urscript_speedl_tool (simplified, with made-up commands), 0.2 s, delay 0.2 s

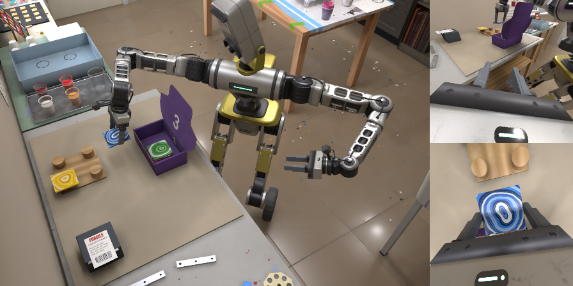R -389 1049 1049, -23 96 -13, -50 0 87, 89. L 270 1036 886, -95 20 26, 30 19 94, 44. Base. Camera 1196, 0 72 69, 100 0 0

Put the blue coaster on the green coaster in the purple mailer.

right: speedl(in_tool([-0.218, -0.083, -0.049, 0.02, -0.11, -0.03]), a=5)
right: rq_move(69)
left: speedl(in_tool([0.000, 0.000, 0.000, 0.00, 0.00, 0.00]), a=5)
left: rq_move(153)
set_base([0.000, 0.000, 0.00])
